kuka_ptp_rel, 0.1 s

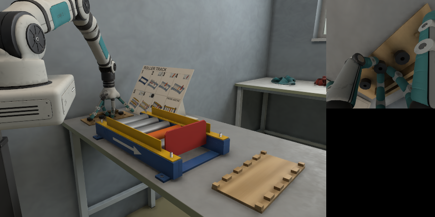R joints -70 63 69 0 48 -37, 290 622 28, 0 0 -100, -28 96 0, 25, tips 0 -21 147, 110 -36 132, 12 17 147, -12 16 146, -110 -36 132. Torso joints 732. Base. Camera 251 -632 378, 25 94 -26, 97 -26 -2

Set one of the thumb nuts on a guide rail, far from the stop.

PTP_REL {A1 0.00, A2 -0.23, A3 0.16, A4 0.00, A5 0.07, A6 0.00}
GRIP(9.1)
SET_index({index_x -2.3, index_y 0.5, index_z 1.2})
SET_little({little_x 1.6, little_y 0.7, little_z 1.5})
